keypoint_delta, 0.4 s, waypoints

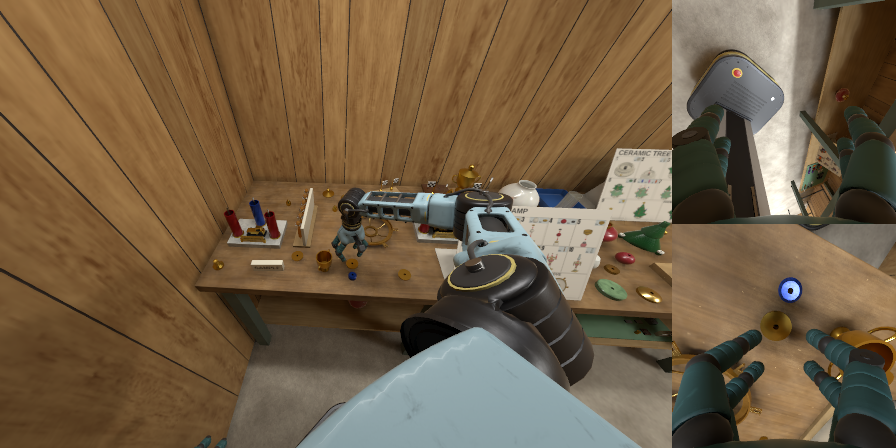R 47 622 484, 0 100 0, -94 0 -34, 42, tips 19 -29 131, 19 29 131, -19 29 131, -19 -29 131. L -254 665 -56, 21 92 33, 4 -35 94, 112, tips 19 66 131, 19 -66 131, -19 -66 131, -19 66 131. Base. Head -42 45. Camera 1458, 0 71 71, 100 0 0

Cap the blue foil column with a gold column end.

R513560496503501492499501509t500500500i500500500m500500500r500500500 L500500500500500500500500500 B500500500
